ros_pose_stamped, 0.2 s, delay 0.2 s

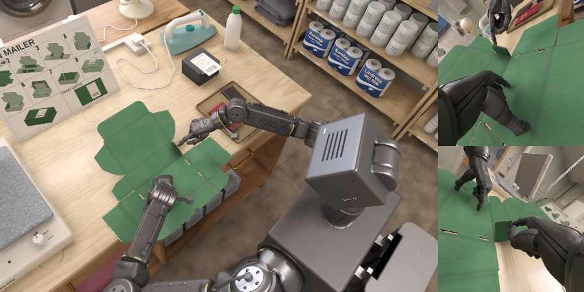R 551 -118 916, 18 25 -95, 56 77 30, 0, tips 28 66 80, 24 93 102, 5 34 54, -8 32 50, -18 32 46. L 489 64 873, 2 -1 -100, -74 67 -2, 55, tips 15 8 102, 13 -82 106, 5 -37 62, -9 -33 56, -18 -32 50. Base. Camera 80 405 1945, 32 -46 -83, -74 -66 9
right_pose: {position: {x: 0.5507, y: -0.1182, z: 0.9162}, orientation: {x: 0.303, y: 0.940, z: 0.147, w: 0.046}}
right_gripper: {position: 0.0000}
right_thumb: {thumb_x: 0.0278, thumb_y: 0.0656, thumb_z: 0.0796}
right_index: {index_x: 0.0239, index_y: 0.0931, index_z: 0.1019}
right_middle: {middle_x: 0.0047, middle_y: 0.0338, middle_z: 0.0540}
right_ring: {ring_x: -0.0081, ring_y: 0.0319, ring_z: 0.0495}
right_little: {little_x: -0.0183, little_y: 0.0316, little_z: 0.0458}
left_pose: {position: {x: 0.4889, y: 0.0645, z: 0.8725}, orientation: {x: -0.404, y: 0.915, z: -0.009, w: 0.005}}
left_gripper: {position: 0.0547}
left_thumb: {thumb_x: 0.0149, thumb_y: 0.0081, thumb_z: 0.1021}
left_index: {index_x: 0.0132, index_y: -0.0819, index_z: 0.1056}
left_middle: {middle_x: 0.0054, middle_y: -0.0365, middle_z: 0.0624}
left_ring: {ring_x: -0.0085, ring_y: -0.0333, ring_z: 0.0560}
left_little: {little_x: -0.0181, little_y: -0.0324, little_z: 0.0499}
base: {forward: 0.0000, left: 0.0000, turn_left: 0.000}

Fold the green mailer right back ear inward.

right_pose: {position: {x: 0.5239, y: -0.1710, z: 0.9420}, orientation: {x: 0.301, y: 0.946, z: 0.117, w: 0.035}}
right_thumb: {thumb_x: 0.0279, thumb_y: 0.0657, thumb_z: 0.0796}
right_index: {index_x: 0.0236, index_y: 0.0923, index_z: 0.1023}
right_middle: {middle_x: 0.0047, middle_y: 0.0338, middle_z: 0.0539}
right_ring: {ring_x: -0.0081, ring_y: 0.0320, ring_z: 0.0494}
right_little: {little_x: -0.0177, little_y: 0.0317, little_z: 0.0462}
left_pose: {position: {x: 0.4875, y: 0.0640, z: 0.8629}, orientation: {x: -0.403, y: 0.915, z: -0.002, w: 0.001}}
left_gripper: {position: 0.0516}
left_thumb: {thumb_x: 0.0161, thumb_y: 0.0065, thumb_z: 0.1024}
left_index: {index_x: 0.0157, index_y: -0.0785, index_z: 0.1065}
left_middle: {middle_x: 0.0054, middle_y: -0.0370, middle_z: 0.0624}
left_ring: {ring_x: -0.0084, ring_y: -0.0332, ring_z: 0.0564}
left_little: {little_x: -0.0176, little_y: -0.0324, little_z: 0.0506}
base: {forward: 0.0000, left: -0.0001, turn_left: 0.000}
